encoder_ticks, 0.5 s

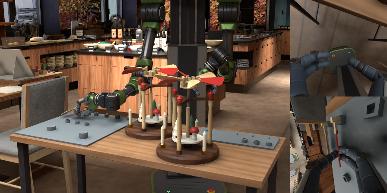R joints 27 17 64 -92 -94 -85, 396 -625 34, -43 -67 -60, 26 54 -80, 0, tips 0 -8 144, 12 6 146, -12 6 146. L joints -18 -6 129 45 -107 108, 382 39 109, 14 -9 -99, -29 -96 4, 40, tips 0 29 129, 12 -28 131, -12 -28 130. Torso joints 612. Base. Camera 2404 -277 539, -98 0 -21, 0 100 -1
2351,2245,2781,996,980,1078,0,0,-8,144,12,6,146,-12,6,146,1844,1981,3520,2558,830,3276,40,0,29,129,12,-28,131,-12,-28,130,612,0,0,2048

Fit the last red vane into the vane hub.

2348,2242,2893,1029,971,1037,0,0,9,136,12,-5,140,-12,-7,140,1844,1982,3520,2558,830,3276,40,0,29,129,12,-28,131,-12,-28,130,612,0,0,2048
